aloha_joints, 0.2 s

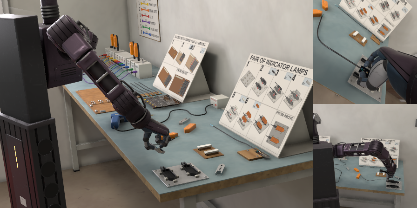R joints 64 137 -124 100 2 24 86, 53 -547 74, 4 11 -99, 93 -38 0, 8, tips 15 24 91, 15 52 92, 5 37 53, -8 36 47, -18 36 43. Torso joints 661. Base. Camera -876 -1655 615, 62 74 -26, 75 -66 -7
[1.113, 2.396, -2.158, 1.738, 0.031, 0.415, 1.495, 0.10, 0.015, 0.024, 0.091, 0.015, 0.052, 0.092, 0.005, 0.037, 0.053, -0.008, 0.036, 0.047, -0.018, 0.036, 0.043, 0.661, 0.000, 0.000, 0.000]

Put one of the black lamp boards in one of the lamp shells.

[1.180, 2.310, -2.222, 1.543, 0.052, 0.542, 1.503, 0.00, 0.016, 0.039, 0.083, 0.018, 0.038, 0.084, 0.005, 0.037, 0.053, -0.008, 0.036, 0.047, -0.018, 0.036, 0.043, 0.662, 0.000, 0.000, 0.000]
